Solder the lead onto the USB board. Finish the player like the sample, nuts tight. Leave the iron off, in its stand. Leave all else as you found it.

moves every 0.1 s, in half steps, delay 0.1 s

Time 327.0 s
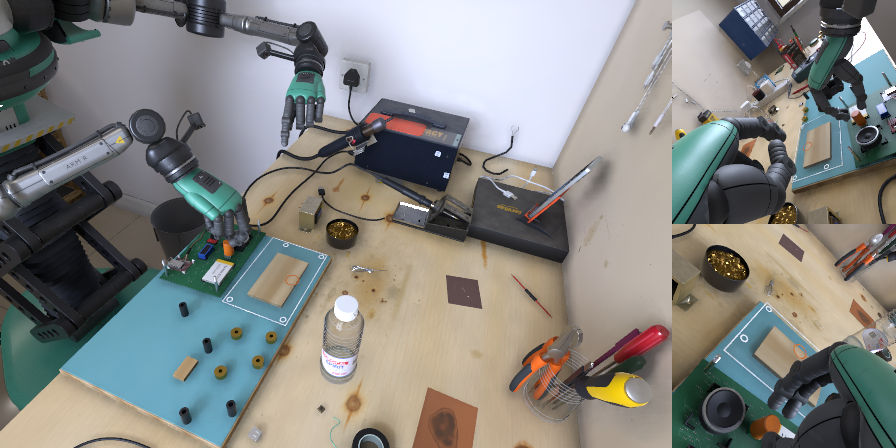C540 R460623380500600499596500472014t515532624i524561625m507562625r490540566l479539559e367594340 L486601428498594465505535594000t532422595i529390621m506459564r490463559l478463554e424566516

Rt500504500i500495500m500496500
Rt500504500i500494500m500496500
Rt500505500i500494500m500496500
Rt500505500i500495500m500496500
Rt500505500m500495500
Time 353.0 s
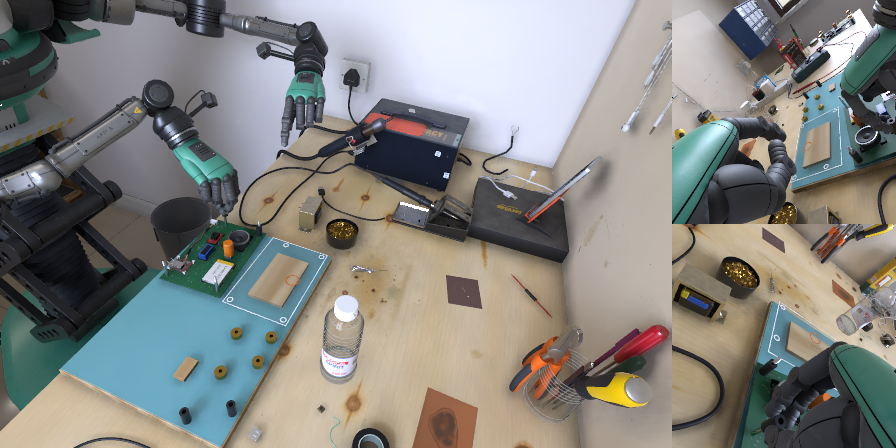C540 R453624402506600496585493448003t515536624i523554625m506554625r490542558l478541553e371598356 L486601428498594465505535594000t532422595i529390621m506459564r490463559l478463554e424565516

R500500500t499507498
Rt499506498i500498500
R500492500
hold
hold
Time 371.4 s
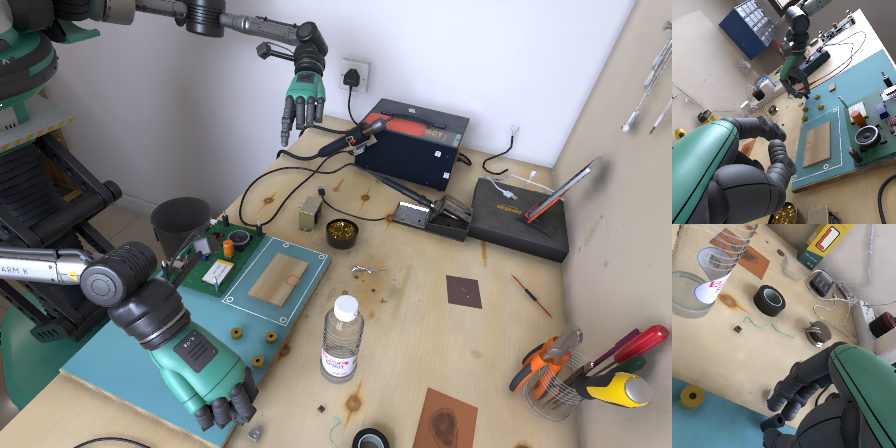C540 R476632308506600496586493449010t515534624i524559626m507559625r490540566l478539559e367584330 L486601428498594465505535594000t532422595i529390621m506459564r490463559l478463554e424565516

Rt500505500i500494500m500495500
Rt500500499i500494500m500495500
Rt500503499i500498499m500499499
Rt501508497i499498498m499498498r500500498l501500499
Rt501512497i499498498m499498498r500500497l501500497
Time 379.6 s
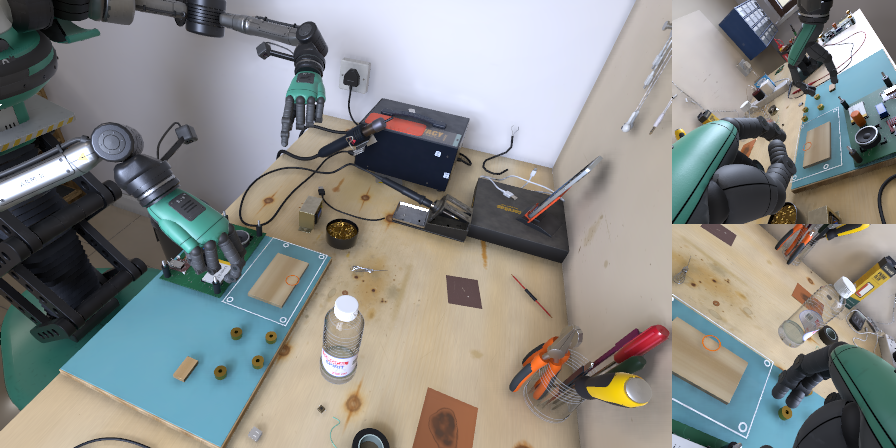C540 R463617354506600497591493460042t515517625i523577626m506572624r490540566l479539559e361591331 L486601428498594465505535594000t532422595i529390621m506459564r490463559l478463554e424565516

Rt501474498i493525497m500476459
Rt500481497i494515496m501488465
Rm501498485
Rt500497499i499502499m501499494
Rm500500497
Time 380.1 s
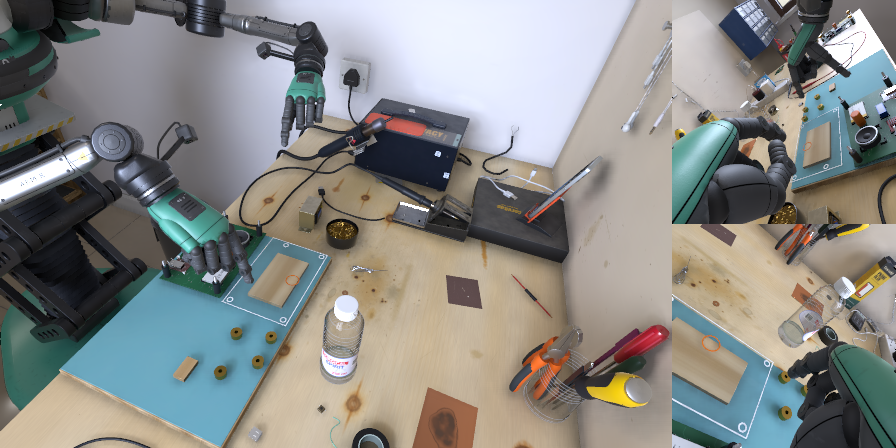C540 R463617354506600497591493460071t515488623i515605624m506544578r490540566l479539559e361591331 L486601428498594465505535594000t532422595i529390621m506459564r490463559l478463554e424565516

hold
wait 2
Lt500501501
Lt499514514i496501501m500500502
Lt495535527i492503502m500499505r500499501l501500501
Lt489569529i490505503m501500506r500498505l501499503
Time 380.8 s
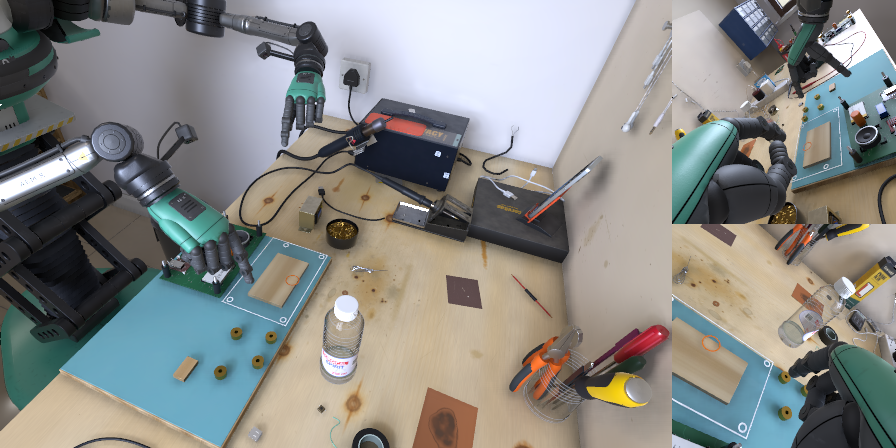C540 R463617354506600497591493460072t515488623i515605624m506544575r490540566l479539559e361591331 L486601428498594465505535594000t532429603i526390622m506460565r490463559l478463554e424565516

Lt487572515i493505502m501498507r500499505
Lt488551502i495502501m500497506l501500502
Lt492527495i497500500r500500502l501500502
Lt496512497m500499502r500499501
Lr500499501
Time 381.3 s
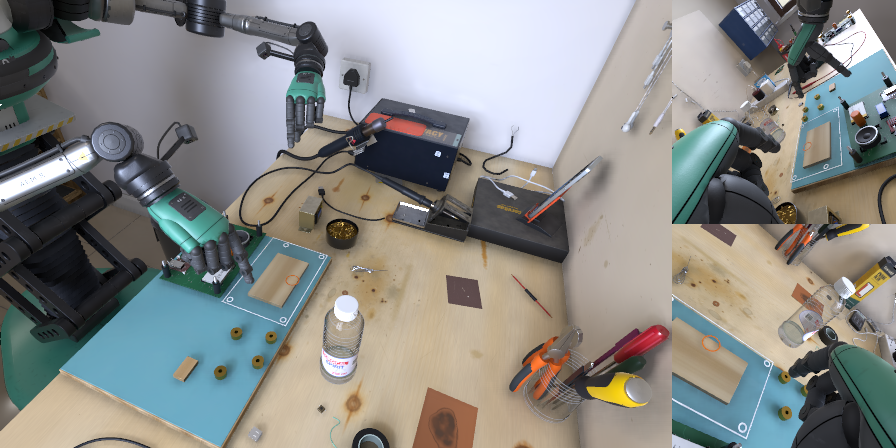C540 R463617354506600497591493460072t515488623i515605624m506544575r490540566l479539559e361591331 L486601428498594465505535594068t516508624i516394624m506456574r490461564l479462558e424565516

Lr500499501l500499501
Lr500499501
hold
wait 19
R505500495504500499500t500507502i500492502 L502504485502488506500t500498501i500502501
R509502489510498497500t500512502i500486502 L504510470503474510500t500493502i500507502
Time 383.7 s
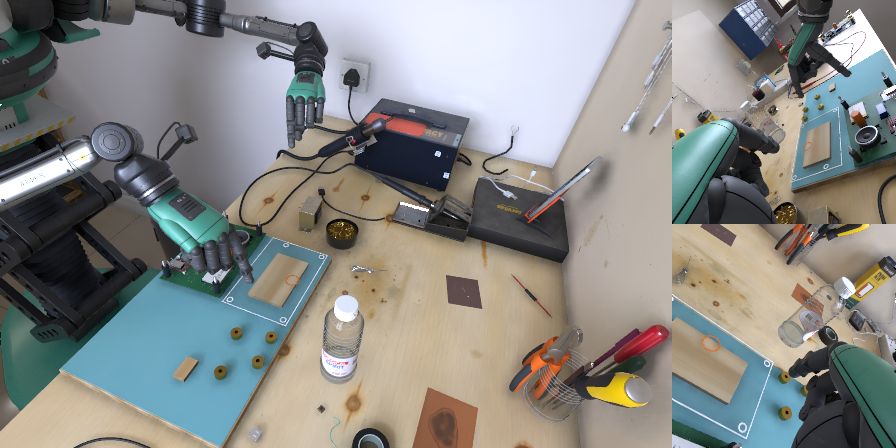C540 R463617354507600498591493460069t515489623i515604624m506544575r490540566l479539559e361591331 L487601428498594465502535594071t515512623i516395624m506457574r490460566l479461560e424565516

R512504484513498496500t500515501i500483501 L504514462504468513500t500488501i500511501
R512504484513498496500t500511500i500488500 L505516459504466513500t500487501i500512501
R511502487513498496500t500509499i500489500 L507514459504464513500i499511500
R511502487512498497500t500510500i500495500 L505516459506464513500i499512500
R513502486512498497500t500505500i500495500 L505514459504464513500i500511500
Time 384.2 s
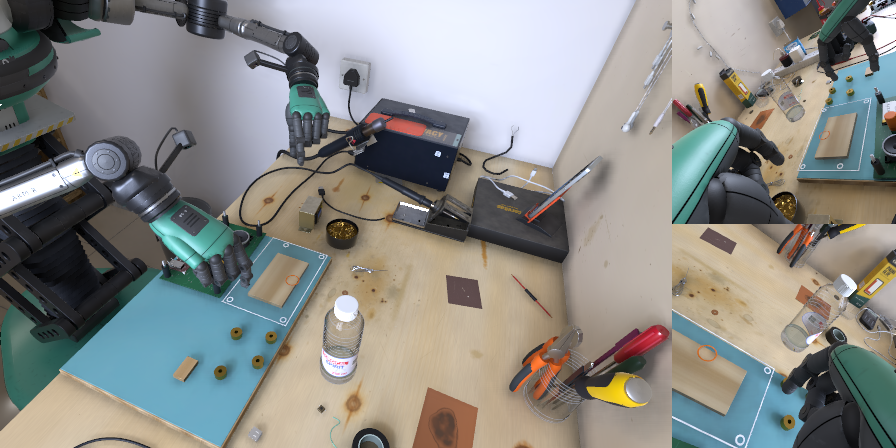C540 R466618351509599510592495461040t515508624i516582626m506544575r490540566l479539559e360591330 L488605418497595469470529591046t515496626i515413626m506457574r490460566l479461560e425565514

R513504486513498496500t500504500 L505514459504464515500t500498498i500504500
R513504486513498496500t500503500 L505516459504464515500t500493499i500503500
R511504487513498496500t500499500 L507514459504464513500t500490500i500502500
R513502486513498496500t500503500i500495500m500500499r500500499 L505516457504464513500t500498500i501506499
R511504487512498497500t500501500i500499500r501500500 L505514459504464515500t501487499i502517497m500500498r500500498l500500498e519488470
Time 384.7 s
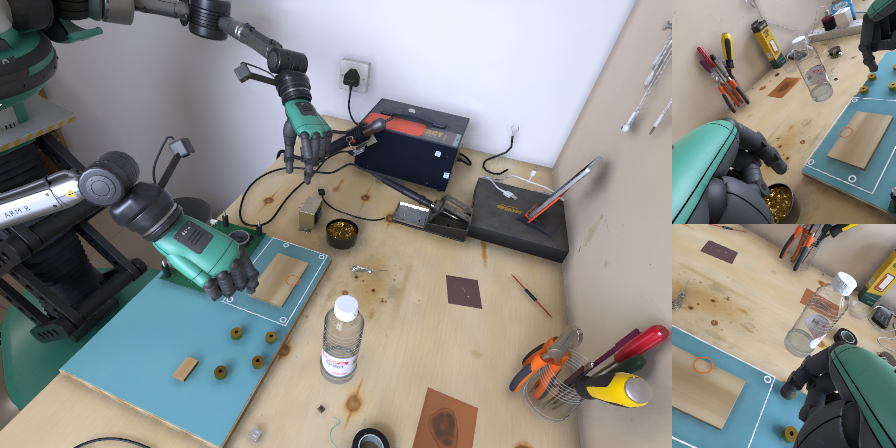C540 R469619348511597520592497462035t515512625i516580625m506544575r490540566l479539559e359591330 L490609408495595470443521579035t515489625i515420626m506457574r490460566l479461560e428564510

R511504487512498497500t500504500i500497500r500500499 L505514459504464515500t500497500i500499500m499500500r500500501l501500500
R511506487513498496500t500501500i500502500r500500501e499496496 L507514459504462513500t500491499i500504500m500500499r500500499
R511506487513498496500 L505516459504462513500t499503500i499491501m500500501r500500501l500500501
R509506489512500497500 L506518461506464515500
R506510492512500497500 L507520465506464515500
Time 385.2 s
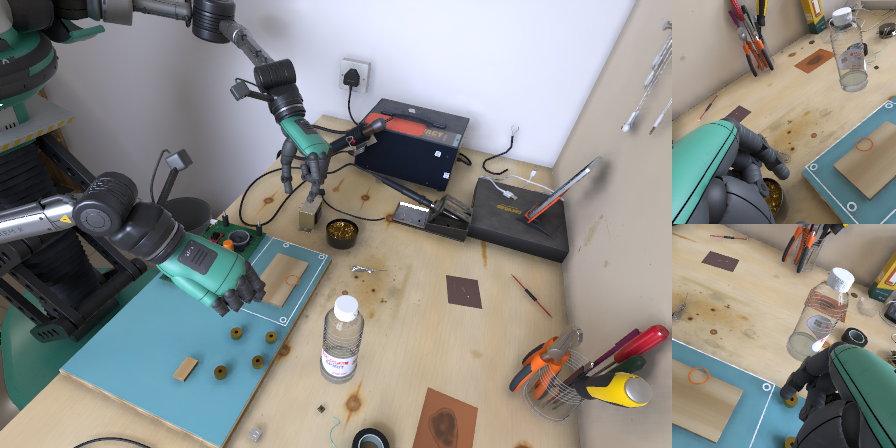C540 R472620345513594532593499463032t515515625i516579625m506544574r490540567l479539559e360591330 L491614397491596472417508555029t515484624i515423625m506457574r490460566l479461559e433563498

R508514492510498497500 L505524467504464513500t500502500
R506520492506498498500r500500499 L503540474503472510500
R507524494 L502552479502484506500
R503526497 L503558487
R502524499 L500554494
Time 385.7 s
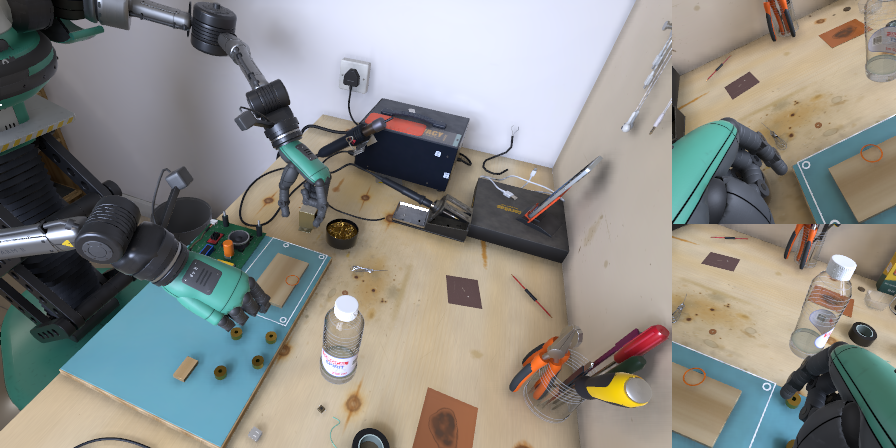C540 R474625343514592537593500464032t515514625i516579625m506544574r490540566l479539559e360592331 L492624390489596473407500538032t515486624i515421625m506457574r490460566l478461560e435568488

R498516501 L499534498
R498506501
L500498500
hold
hold
hold
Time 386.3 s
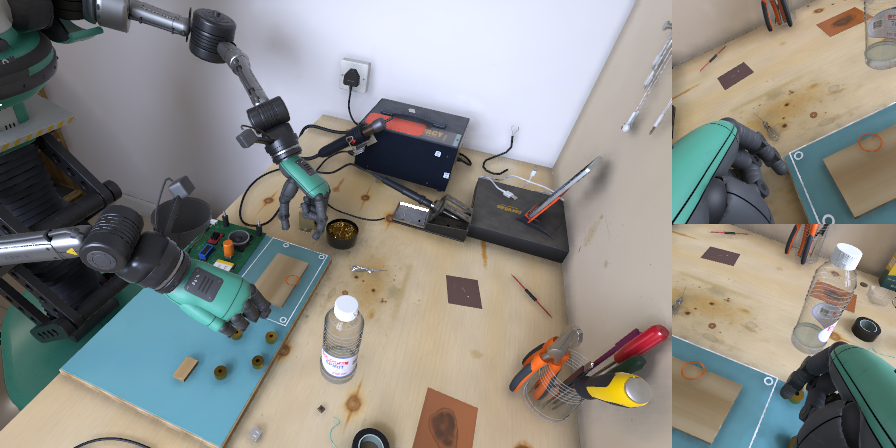C540 R474628343514592536593500464032t515514625i516579625m506544574r490540566l479539559e360593332 L492629390490596473407501538032t515486624i515421625m506457574r490460566l478461560e434570488

R500520500 L501520502500498500500
R501538502 L501538502
R501542502 L501540502
R502526501 L502524499
R501514502 L500512500
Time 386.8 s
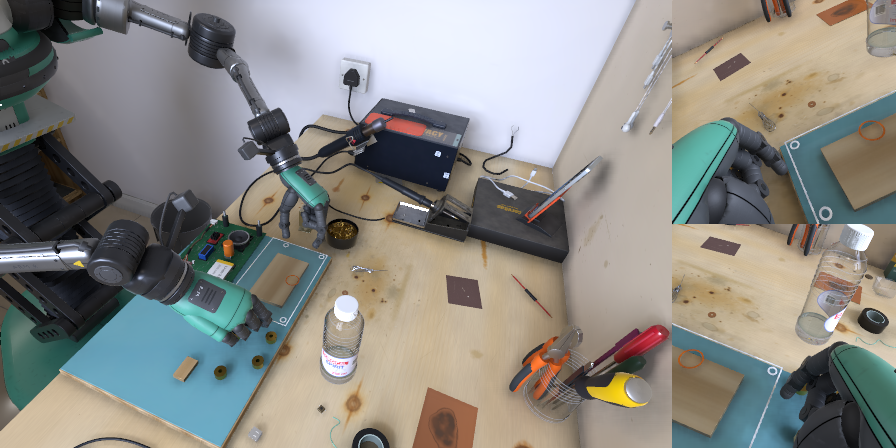C540 R474635343514592536593500464032t515514625i516579625m506544574r490540566l479539559e360594333 L493635390490596473407501537032t515486624i515421625m506457574r490460566l478461560e434572486

L498506499
R501500504 L496500495
R502502508 L496500493e504494493
R503502510 L495500491
R503502510 L495500491
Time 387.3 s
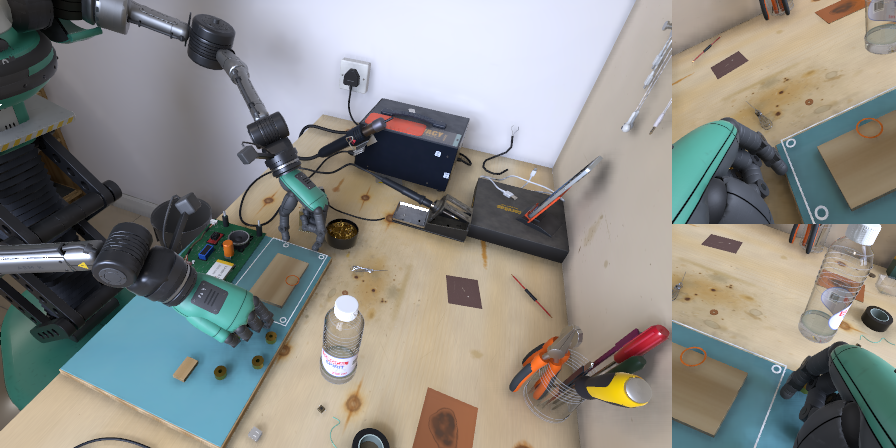C540 R475635344514592536593500464032t515515624i516579625m506544574r490540566l479539559e360594334 L492636390490596473407501537032t514486624i515421625m506457574r490460566l478461560e434572486

Rt500499500
Lt503500500
L499502496
Ri499500500 Lt503500501
Rt501500500
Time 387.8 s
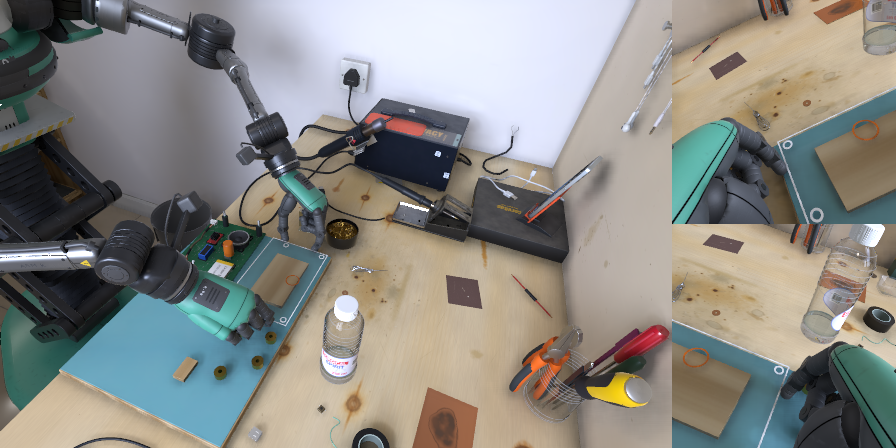C540 R475635345514592536593500464032t514514624i515579625m506544574r490540566l479539559e360594334 L492636389490596473407501537032t513486624i515421625m506457574r490460566l478461560e434572485

Rt502500500 Lt504500501
hold
Ri501500500 L499502496500500500500
Lt504500500i500500501
Rt503500500 Lt505500500
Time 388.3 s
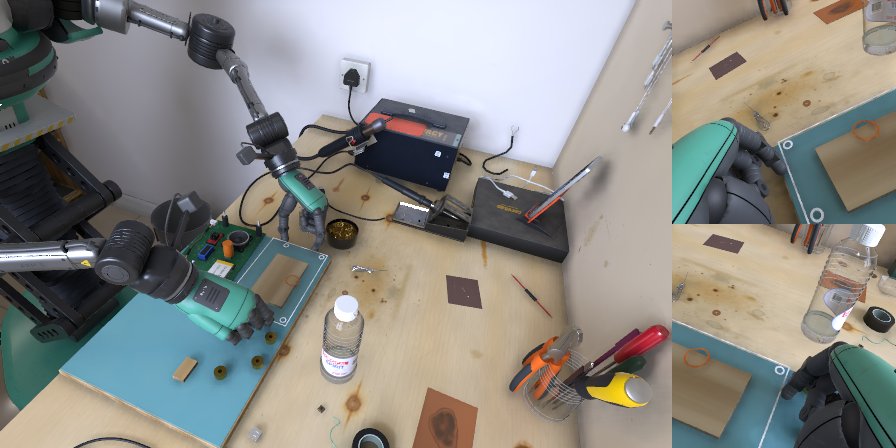C540 R475635345514592536593500464032t514514624i515579625m506544574r490540566l479539559e360594334 L492636389490596473407500537032t514486625i515421625m506457574r490460566l478461560e434572485

hold
Li501500500
R501500504 L498502499
hold
hold
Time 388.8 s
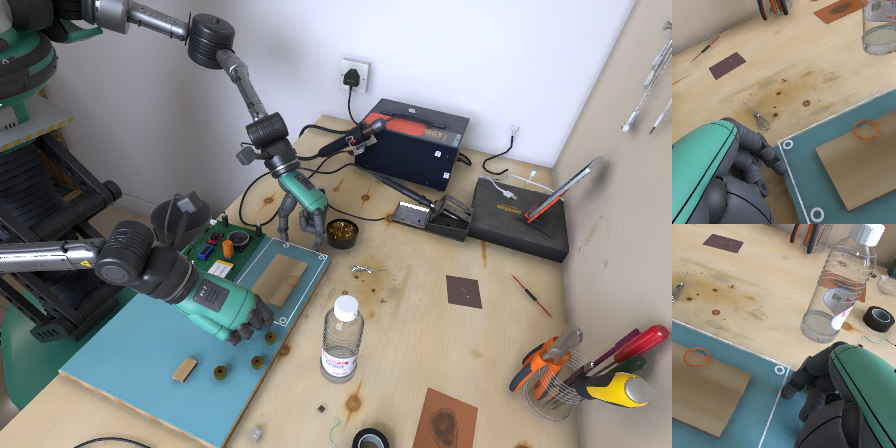C540 R475635345514592536593500464032t514514624i515579625m506544574r490540566l479539559e360594334 L492636389490596473407501537032t515486625i515421626m506457574r490460566l478461560e434572485

Rt503500501 Lt504500500
Ri501500500
Li500500499
hold
hold
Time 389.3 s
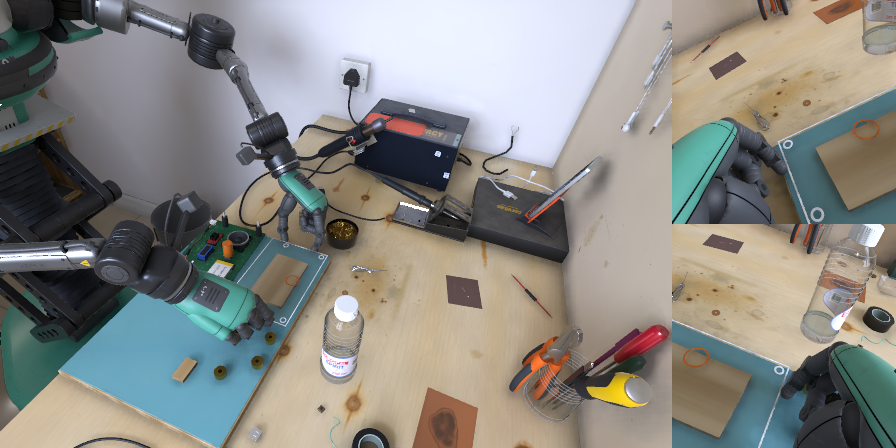C540 R475635345514592536593500464032t515514625i515579625m506544574r490540566l479539559e360594334 L492636389490596473407501537032t515486624i515421625m506457574r490460566l478461560e434572485

hold
hold
Rt503499499
hold
hold
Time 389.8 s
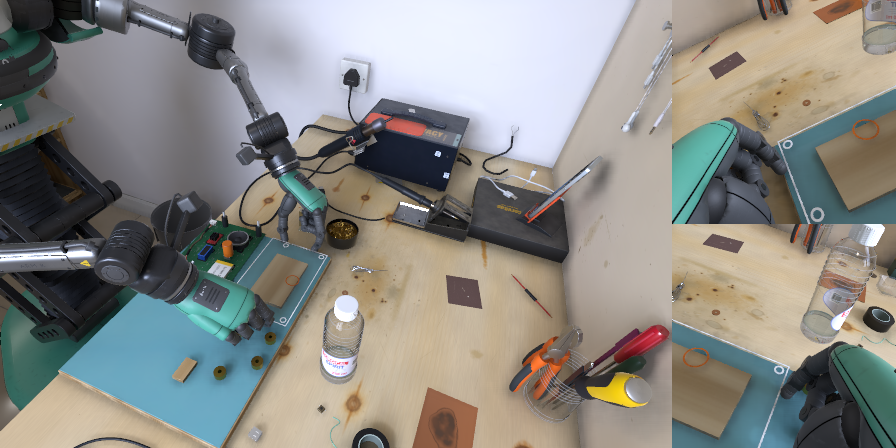C540 R475635345514592536593500464032t515514624i515579625m506544574r490540566l479539559e360594334 L492636389490596473407500537032t515486624i515421625m506457574r490460566l478461560e434572485

Rt503500500 Li500501501
Lt503500500
hold
Li501500500
hold
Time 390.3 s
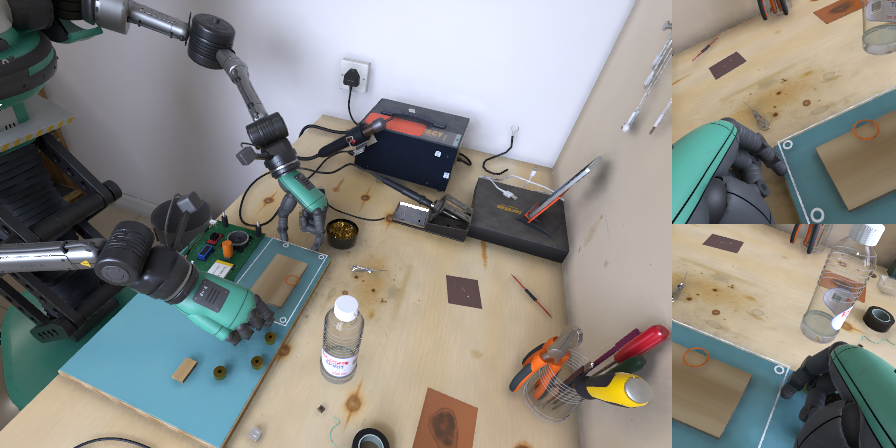C540 R475635345514592536593500464032t515514624i515579625m506544574r490540566l479539559e360594334 L492636389490596473407501537032t515486624i515421626m506457574r490460566l478461560e434572485

hold
Rt504500501i499500500
hold
Rt503500501
hold
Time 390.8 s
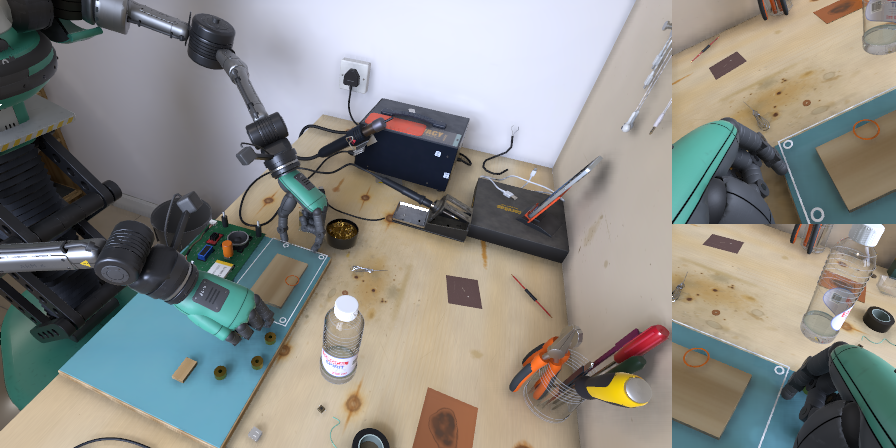C540 R475635345514592536593500464032t515514625i514579625m506544574r490540566l479539559e360594334 L492636389490596473407501537032t515486624i515421626m506457574r490460566l478461560e434572485

Ri501500500
hold
hold
hold
hold
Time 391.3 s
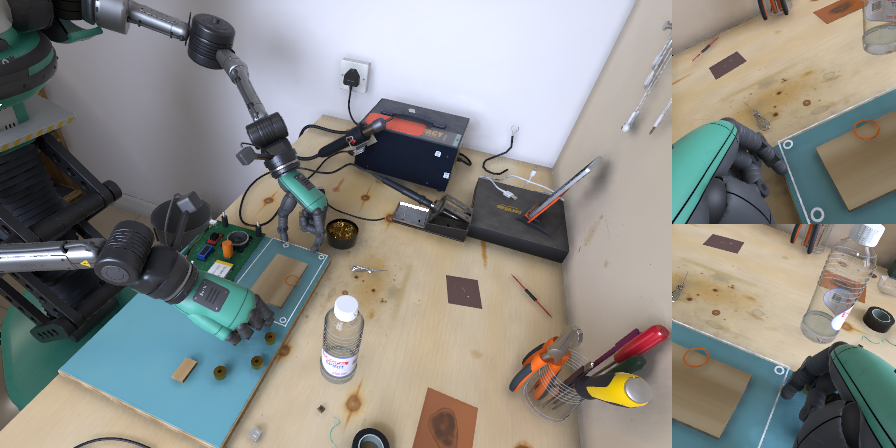C540 R475635345514592536593500464032t515514625i515579625m506544574r490540566l479539559e360594334 L492636389490596473407501537032t515486624i515421626m506457574r490460566l478461560e434572485

Lt502499501i500499500
hold
Ri501501501 Lt502499500
hold
hold
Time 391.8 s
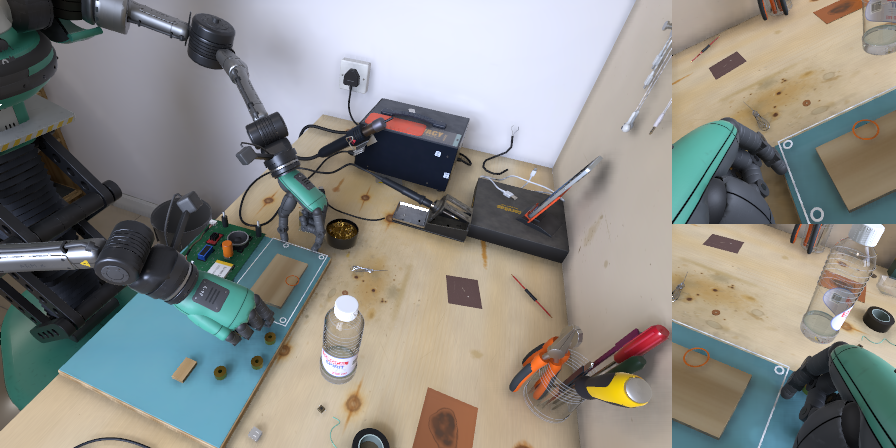C540 R475635345514592536593500464032t515514625i515580626m506544574r490540566l479539559e360594334 L492636389490596473407500537032t515486625i515420625m506457574r490460566l478461560e434572485

Rt503500500 Li500501500
Lt502500500
Ri500499499
hold
Rt503500499
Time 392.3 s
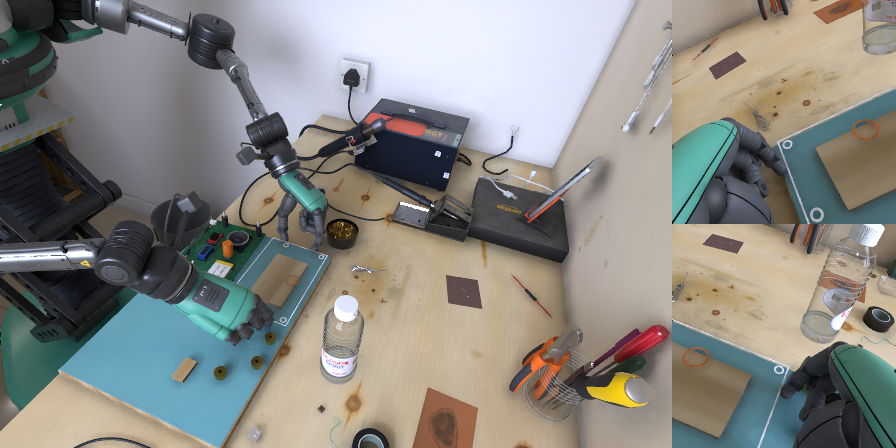C540 R475635345514592536593500464032t515514625i515579626m506544574r490540566l479539559e360594334 L492636389490596473407500537032t515486624i515421625m506457574r490460566l478461560e434572485

hold
hold
Rt503500500
hold
Rt503500501
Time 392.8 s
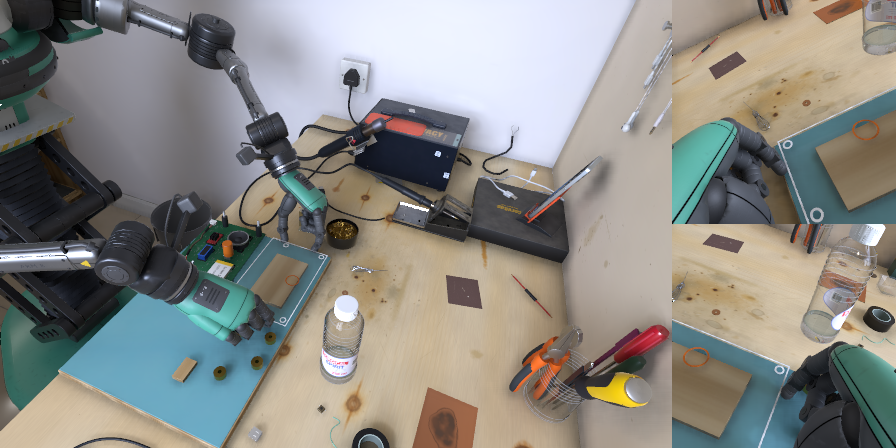C540 R475635345514592536593500464032t515514624i515579625m506544574r490540566l479539559e360594334 L492636389490596473407500537032t515486624i515421625m506457574r490460566l478461560e434572485

hold
hold
L499500496
R502498506 Li501500499
R502494506i500501501 L498496494
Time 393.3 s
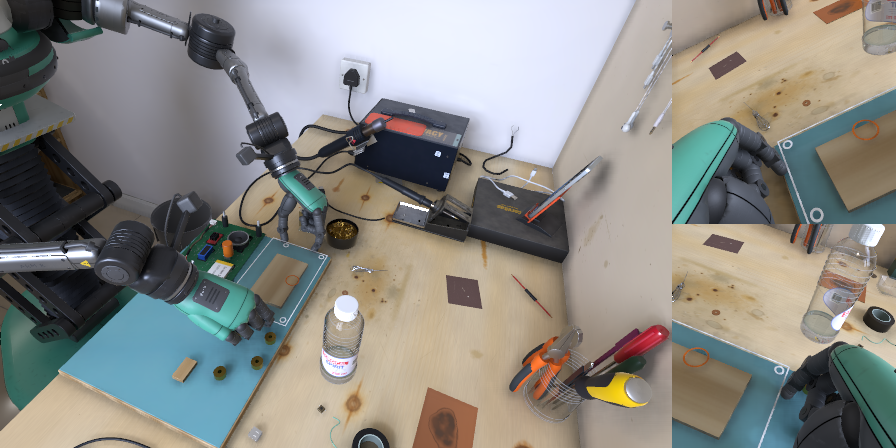C540 R475635345514592536593500464032t515514624i515579625m506544574r490540566l479539559e360594334 L492636389490596473407500537032t515486624i515421625m506457574r490460566l478461560e434572485

R502490506 L497490497
R504482505 L497482497
R502476506 L497474497
R501478504 L496478495t504500501i501500501
R501488504t503501500 L496486495
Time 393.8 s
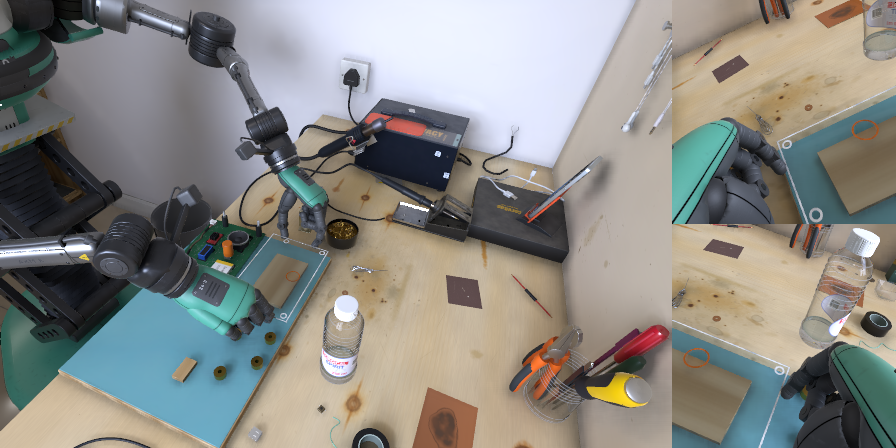C540 R475632345514592536593500464033t515514624i515580626m506544574r490540566l479539559e360594333 L492632389490596473407501537032t514486624i515420625m506457574r490460566l478461560e434571486

hold
Ri501500499 L499498496
hold
R500486506t504500500 L496488495
R500468506i501499500 L496470495t503500499
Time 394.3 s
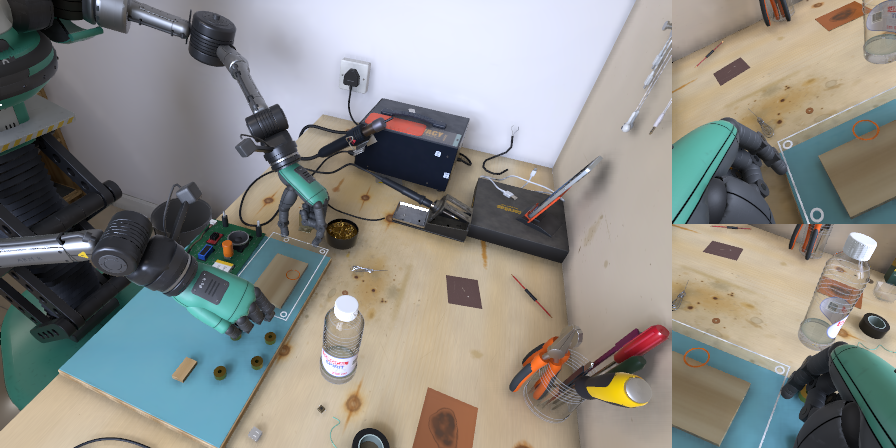C540 R475631345514592536593500464032t514515624i515580625m506544574r490540566l479539559e361593333 L492631389490596473407500537032t515486625i515420625m506457574r490460566l478461560e434570486

R492454508 L487454499
R481450514 L474448505t504499499
R465460522500498500500 L456460514i500501501
R452476528500496500500 L441476520500498500500t504500500e495488543
R443492533502496499500e452516478 L432494523501496502500
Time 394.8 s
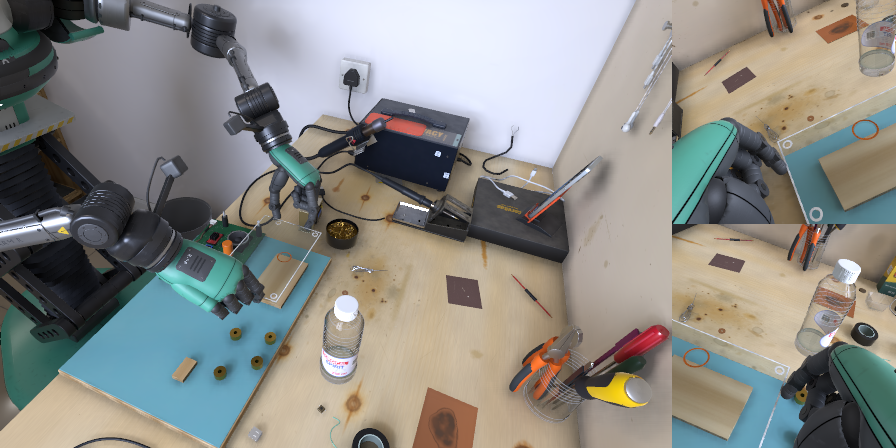C540 R469622348514593535594500465032t515514624i515579625m506544574r490540566l479539559e356594330 L485622392490596473407501536032t515485624i515420626m506457574r490460566l478461560e434567493

R441498533502496499500 L430496524i501501500
R439498534502496499500 L430498526499498502500t504500501
R439498534502496499500t505500501i501500501 L430498526i501501499
R439498534502496499500 L430500524500498500500
R441500533502496501500 L430500524500498500500
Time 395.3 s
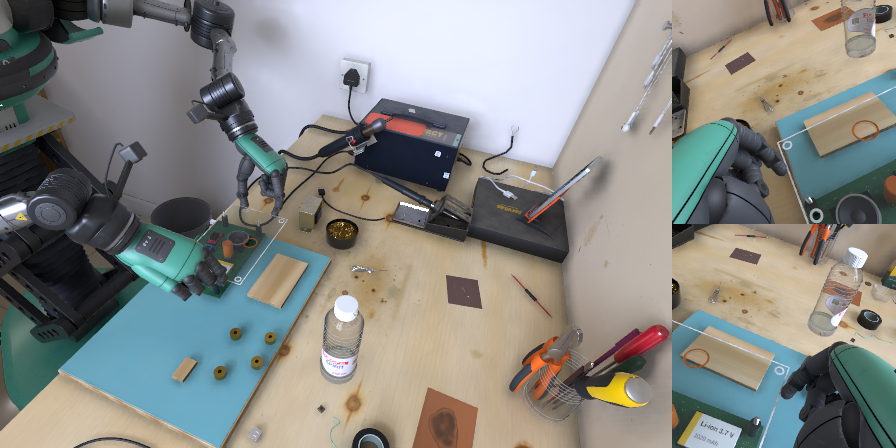C540 R453621354513592536594499467032t515514625i515579626m506544574r490540566l479539559e343598325 L468622399491596473406501533032t515486625i515421625m506457574r490460566l478461560e430567504

R452504530502496501500 L441502519i501500500
R467510524 L460508511499500502500
R481510516500498500500t505501500 L476510504t505499500
R493506510
L495500495500500500500
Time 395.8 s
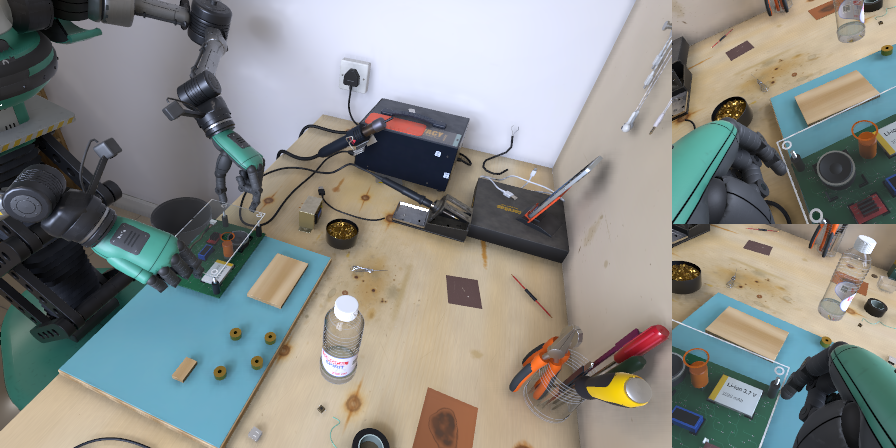C540 R445623358512592536595500469032t515514625i515579626m506544574r490540566l479539559e336599324 L460624403491596472405500532032t515486625i515421625m506457574r490460566l478461560e428568509

hold
Rt505500499i500500499 L496498495
hold
R502500506 L496502495
R499506504t506500500i501500500 L496508493i502500500e503498495
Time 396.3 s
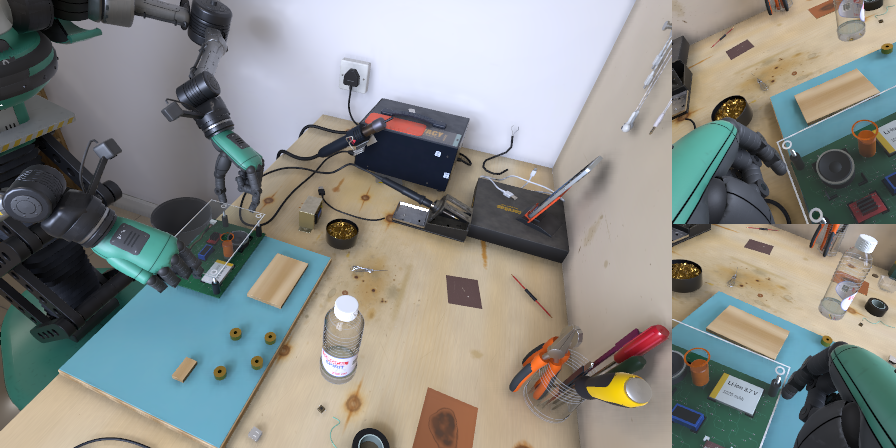C540 R445624358512592536595500469032t515514624i514579625m506544574r490540566l479539559e336599324 L460624403491596473405500532032t515485624i515421625m506457574r490460566l478461560e428568509

R499508504502500499500 L496508493
Lt506500500
Rt506501501
Ri501500501 Li501501501
hold
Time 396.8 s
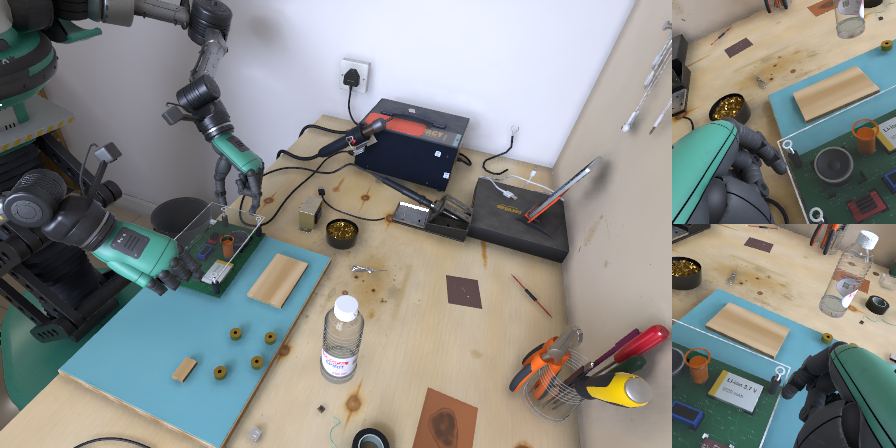C540 R445625358512592536595500469032t515514624i515579625m506544574r490540566l479539559e336599324 L460625402491596473405500532032t515485624i515420625m506457574r490460566l478461560e428568508

hold
L495498495
R500500506i502499500 L495500495
R500504506 L495504495
R502508506 L496508495
R502510508i501500500 L496508495
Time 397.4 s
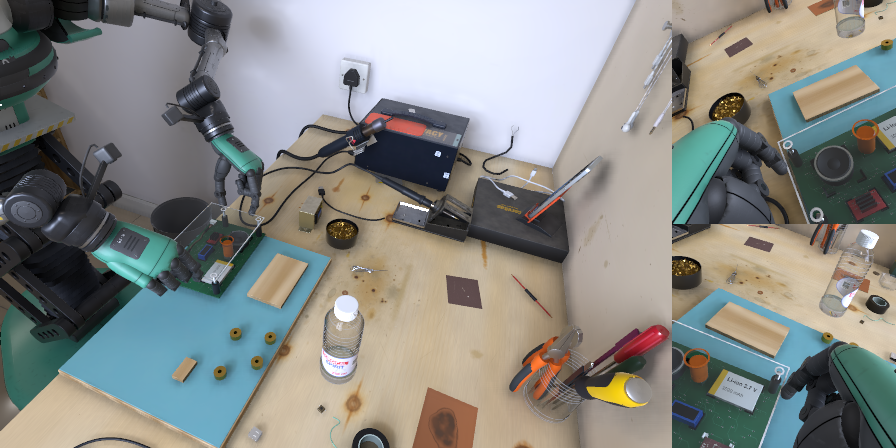C540 R445625358512592536595500469032t515514625i515579626m506544574r490540566l479539559e335599324 L460626403491596473405500532032t515486624i515421626m506457574r490460566l478461560e428568508

R500510508 L496508495
R500510506 L496508493t505501500i500501499
R500510506 L496508493
R502510508 L496508495t505500500
R502506508 L496506495i501500500
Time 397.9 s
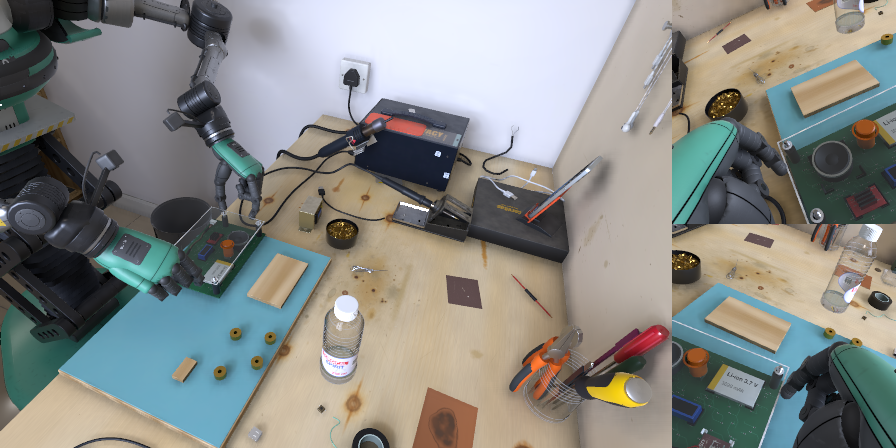C540 R445628358512592536595500469032t515514625i515579626m506544574r490540566l479539559e335600325 L460629402491596473405500532032t515487624i515421625m506457574r490460566l478461560e428569508

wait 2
Li501500500
hold
R499500504 L498500499t505499500
R498500499 L499500504i501499501
R496500493i500500499 L501500510
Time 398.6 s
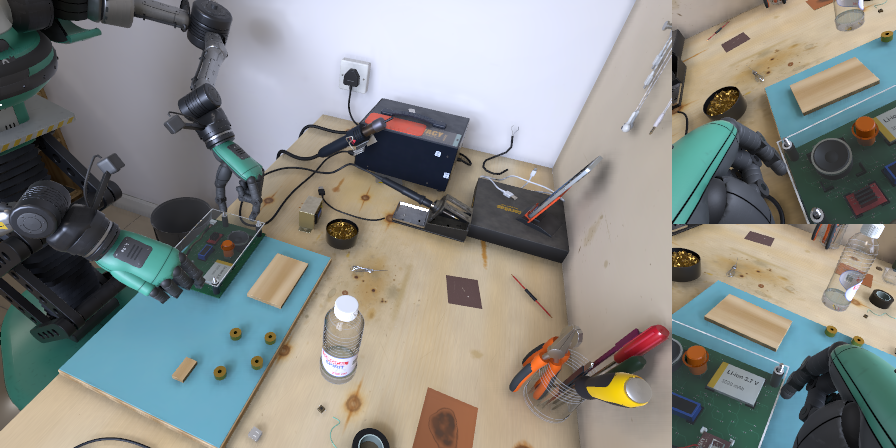C540 R445629357512592537595500469032t516514625i516579626m506544574r490540566l479539559e335600325 L460630403491596473405500532032t516486624i515421625m506457574r490460566l478461560e428570508

R495498489 L504498513i501500501
R495498489t502500499i499500500 L503498512i500501500
Rt499500500 Lt498500500
R499500498t496499500 Lt496500500
Rt496500500 L500500500t496500500
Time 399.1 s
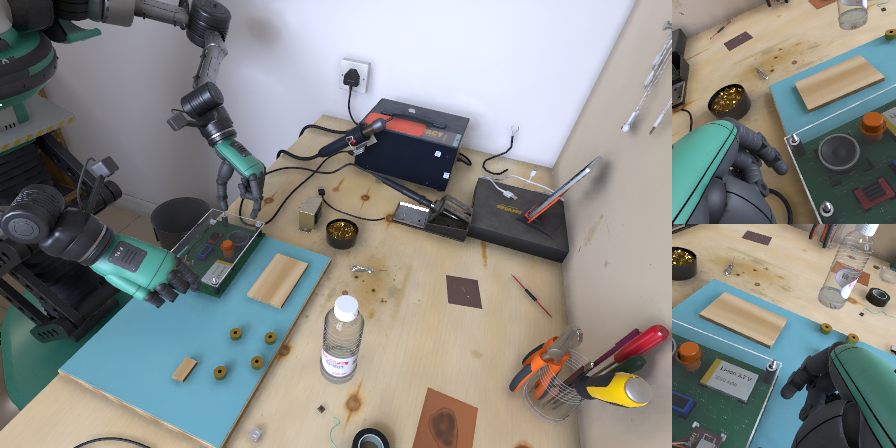C540 R444629355512592537595500469032t518514624i515579625m506544574r490540566l479539559e333600324 L460630405491596472405500532031t518486624i516421626m506457574r490460566l478461560e427569510

Rt497500500
R499486496 L500486500
R498466492t499501500 L500464500
R504454484498496499500t499505500i500495500 L499452496501504498500
R514458477492490500500 L499458490505514496500
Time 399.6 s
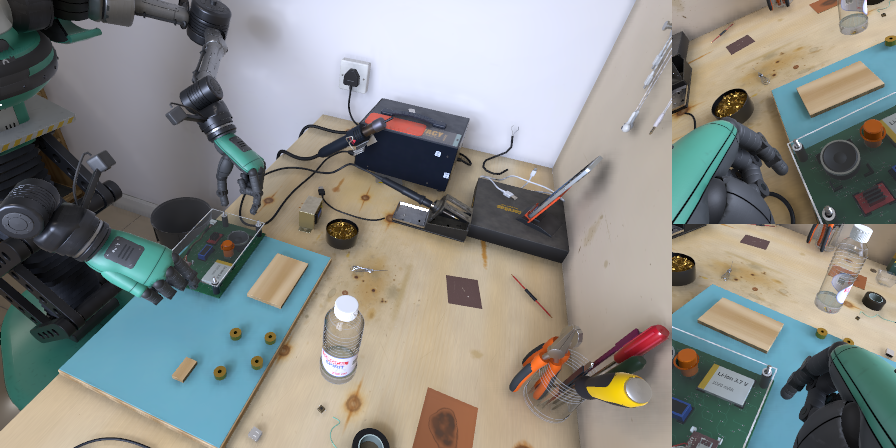C540 R444624354512592537595499470030t515516624i515578625m506544574r490540566l479539559e334598322 L460624405491596473406501533032t515486624i516421626m506457574r490460566l478461560e427567511

R534474472486482502500t500505500i500495500 L499474482509524493500
R550490470480476503500t500504500i500495500 L499488473510530491500
R557500467476474503500t500504500i500495500 L498498471512534490500e516488475
R559502467476472503500t500504500 L498500471512536490500
R560502469475472501500t500503499i500496499 L498498471512536490500
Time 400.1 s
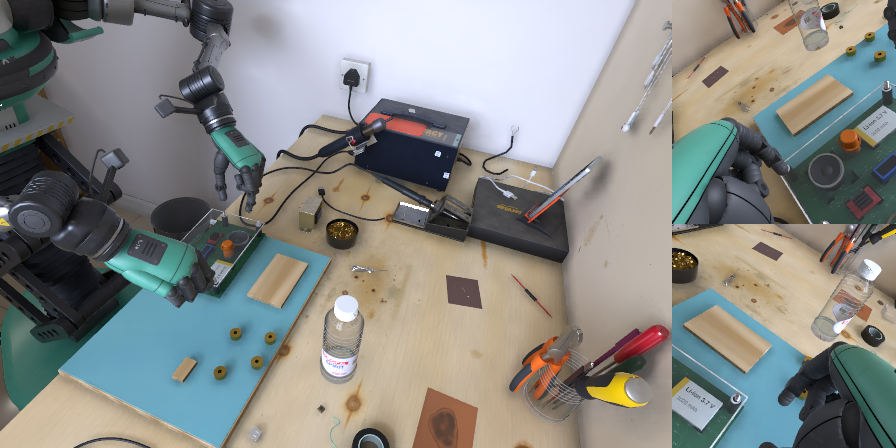C540 R456621346504597522599498490019t515523624i515571625m506543574r490540566l479539559e348592322 L460621399492598484418503557032t515486624i516421626m506457574r490460566l478461560e430564505

R560502469475472501500t501508498i501492498m500500497r500500497l500500498 L496500472512536490500
R558504469475474501500t500501500i500499500m500500501r499500500l500500501 L496500470512536490500
R556506470475474501500t500504500i500497500m500500499r500500499l500500499 L496500470512536490500
R544518478480478501500t499497501i499504501m500500502r500500502l500500501 L497502474510534491500
R529530484487486499500 L497506476510532491500
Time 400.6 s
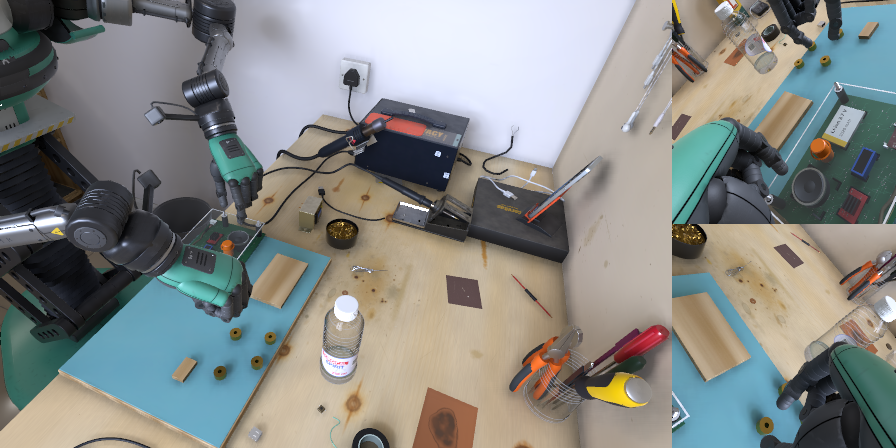C540 R470624338500600502599500514013t515527624i516567625m506543573r490540565l479539559e363585327 L459621392497600496439501580032t515486624i516421626m506457574r490460566l478461560e434563498

R512530492 L497518482506524492500
R503516495 L497526490
R500504500 L498524499
hold
L500502500
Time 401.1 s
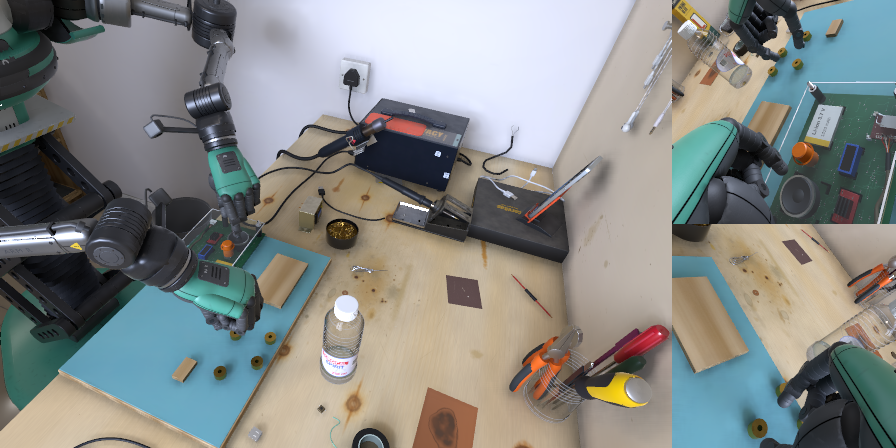C540 R472628337500600500599500516017t515525624i515570625m506543574r490540566l478539559e364585329 L459626390500600499448501586032t515486624i516421626m506457574r490460566l478461560e434565495

Le503492497
hold
hold
R500500500
R498514501
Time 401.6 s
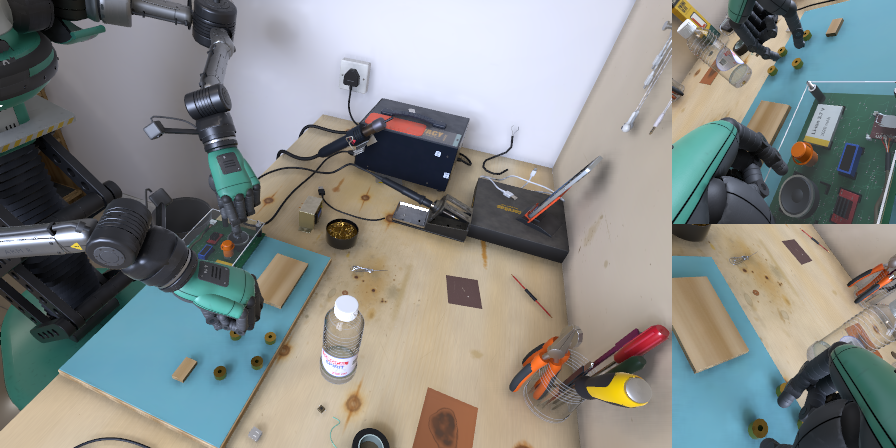C540 R472628337501600500599500516017t515525624i515570625m506543574r490540566l478539559e364585329 L459626390500600499448501586032t515486624i516421626m506457574r490460566l478461560e434564495

R499528502
R498536501
R500532500
R500520500
hold
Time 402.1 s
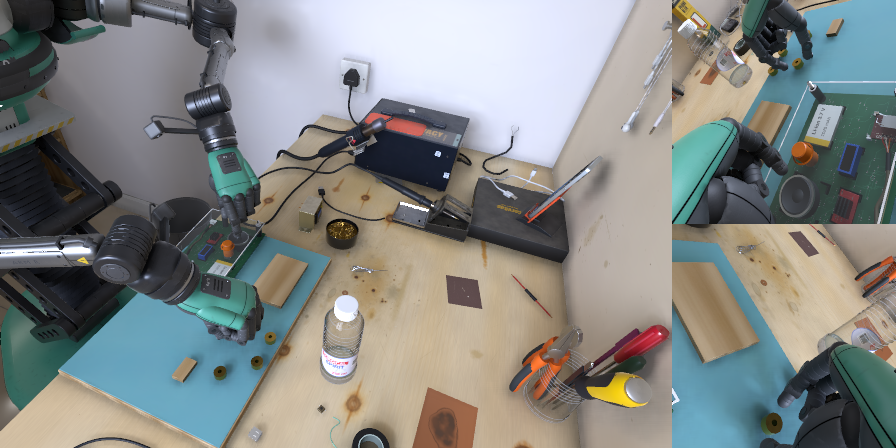C540 R472635337500600500599500516017t515525624i515570625m506543574r490540566l478539559e364588330 L459626390500600499448501586032t515486624i516421626m506457574r490460566l478461560e434564495

R500500500
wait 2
R498502501
R498504501t500503500i500498500
R500504500t500505500i500496500
Rt500505500i500495500
R500504500t500506500i500495500
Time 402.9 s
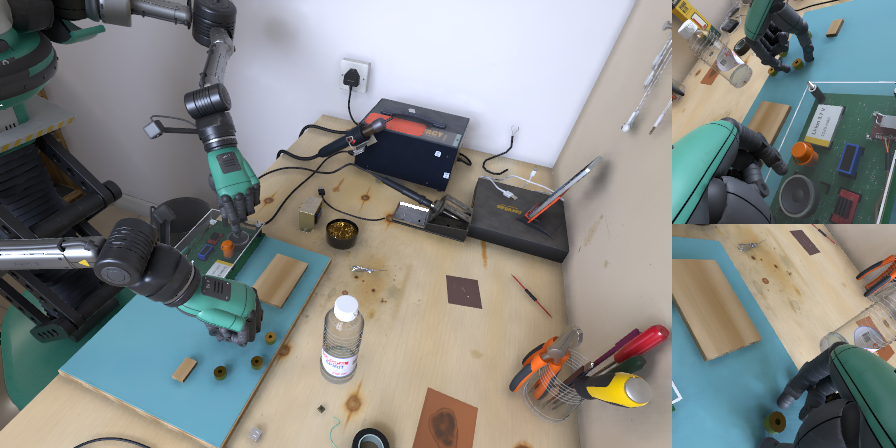C540 R472635337500600500599500516014t515526625i515567625m506543574r490540566l478539559e364588331 L459626390500600499448501586032t515486624i516421626m506457574r490460566l478461560e434564495

Rt500506500i500495500
Rt500506500i500495500
Rt500508499i500495500
Rt500508499i500495500
Rt501509499i501494500
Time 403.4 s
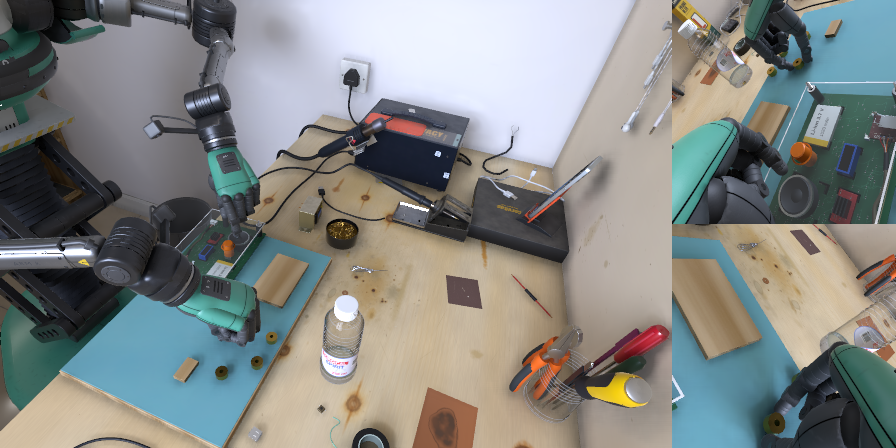C540 R471635337500600500599500516007t515529625i516560626m506543574r490540566l478539559e364588331 L459626390500600499448501586032t515486624i516421626m506457574r490460566l478461560e434564495

Rt500504499i500497500
Rt501508498i501495498m500500499r500500499
Rt501509497i501494497m500500497r500500497l501500497
Rt501511498i501493498
Rm500500497r500500497
